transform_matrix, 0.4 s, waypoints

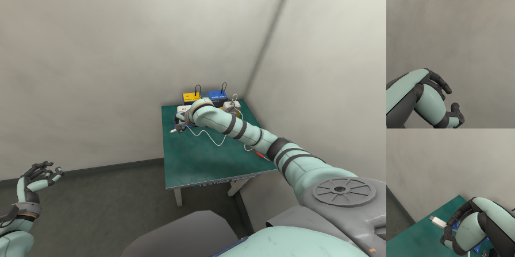R 495 -121 914, -1 28 -96, 100 7 0, 0, tips 15 32 91, 16 45 92, 6 38 52. L 439 278 970, 70 -69 -19, -71 -71 -4, 12, tips 14 -22 91, 15 -56 92, 5 -36 62. Base. Head -21 45. Camera 121 -30 1385, 58 -26 -77, -36 -93 4
right matrix: -0.065 0.998 -0.014 0.495 0.959 0.066 0.275 -0.121 0.276 0.005 -0.961 0.914; gripper: 0.000; thumb: 0.015 0.032 0.091; index: 0.016 0.045 0.092; middle: 0.006 0.038 0.052
left matrix: 0.106 -0.708 0.698 0.439 -0.158 -0.705 -0.691 0.278 0.982 -0.037 -0.186 0.970; gripper: 0.012; thumb: 0.014 -0.022 0.091; index: 0.015 -0.056 0.092; middle: 0.005 -0.036 0.062
base: 0.000 0.000 0.000
head: -0.371 0.781

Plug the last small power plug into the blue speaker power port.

right matrix: -0.562 0.811 0.165 0.531 0.786 0.585 -0.198 -0.143 -0.257 0.018 -0.966 0.924; thumb: 0.017 0.046 0.082; index: 0.019 0.032 0.083; middle: 0.006 0.038 0.053
left matrix: 0.105 -0.708 0.698 0.439 -0.158 -0.705 -0.691 0.278 0.982 -0.038 -0.186 0.970
